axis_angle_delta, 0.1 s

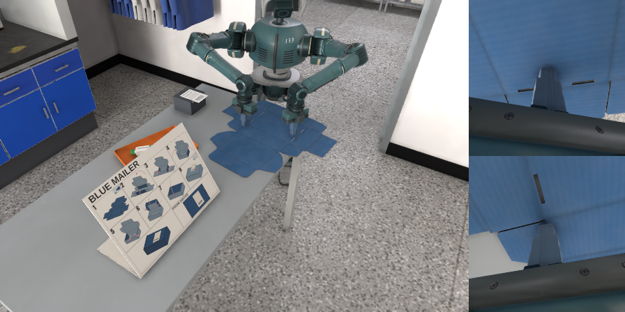R 475 -94 15, 0 0 -100, 49 87 0, 0. L 500 133 15, 0 0 -100, -64 77 0, 0. Base. Camera 1785 123 964, -74 -15 -66, -20 98 0

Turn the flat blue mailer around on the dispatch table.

right position: 3.4 -1.6 -0.4; rotation: 0.00 0.00 1.00 8.5; gripper: 0.0
left position: -0.2 -1.5 -0.5; rotation: -0.01 0.06 1.00 8.0
base: 0.0 0.0 0.0
